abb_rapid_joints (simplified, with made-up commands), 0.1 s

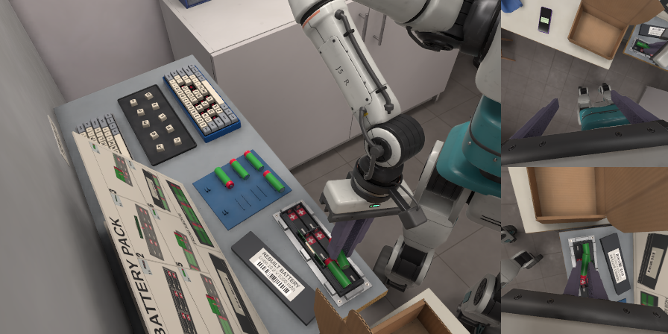R joints -46 137 35 126 90 -58 27, 413 -258 53, 20 -12 -97, 68 -69 22, 15. L joints 141 30 -93 108 -41 97 -100, 291 92 326, 0 0 -100, 0 -100 0, 128. Torso joints 391. Base. Camera 766 -168 719, -51 -39 -77, -52 85 -8
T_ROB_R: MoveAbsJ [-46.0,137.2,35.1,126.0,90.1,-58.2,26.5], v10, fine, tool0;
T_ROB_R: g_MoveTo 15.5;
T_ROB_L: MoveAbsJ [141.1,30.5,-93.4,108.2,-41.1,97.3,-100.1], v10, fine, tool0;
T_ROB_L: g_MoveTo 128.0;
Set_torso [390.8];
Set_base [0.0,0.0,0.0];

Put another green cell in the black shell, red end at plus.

T_ROB_R: MoveAbsJ [-49.9,138.8,39.7,126.2,86.9,-60.2,17.7], v200, fine, tool0;
T_ROB_R: g_MoveTo 10.5;
T_ROB_L: MoveAbsJ [141.2,30.4,-93.3,108.0,-40.9,97.5,-100.2], v10, fine, tool0;
Set_torso [389.3];
